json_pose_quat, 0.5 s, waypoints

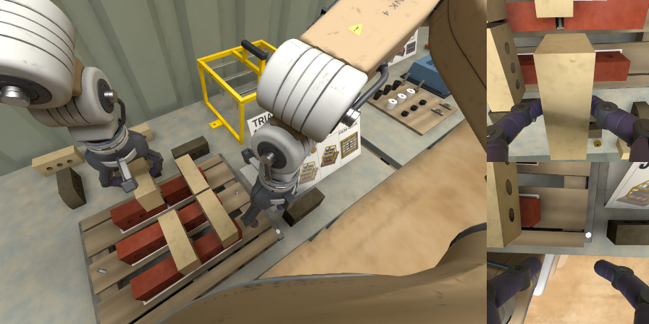R 240 -130 190, 1 0 -100, 27 -96 1, 52, tips 0 -35 146, 0 34 146. L 388 113 232, 18 6 -98, -26 96 1, 33, tips 0 24 145, 0 -25 146. Base. Camera 88 -24 612, 57 -19 -80, -31 -95 0
{"right": {"position": [0.240, -0.130, 0.190], "rotation": [0.003, 0.991, 0.134, 0.003], "gripper": 0.052, "thumb": [0.000, -0.035, 0.146], "index": [0.000, 0.034, 0.146]}, "left": {"position": [0.388, 0.113, 0.232], "rotation": [0.095, -0.133, 0.986, 0.016], "gripper": 0.033, "thumb": [0.000, 0.024, 0.145], "index": [0.000, -0.025, 0.146]}, "base": [0.000, 0.000, 0.000]}

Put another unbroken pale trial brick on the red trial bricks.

{"right": {"position": [0.240, -0.129, 0.190], "gripper": 0.053, "index": [0.000, 0.035, 0.146]}, "left": {"position": [0.386, 0.101, 0.237], "rotation": [0.096, -0.132, 0.987, 0.012], "gripper": 0.018, "thumb": [0.000, -0.007, 0.131], "index": [0.000, 0.019, 0.122]}}
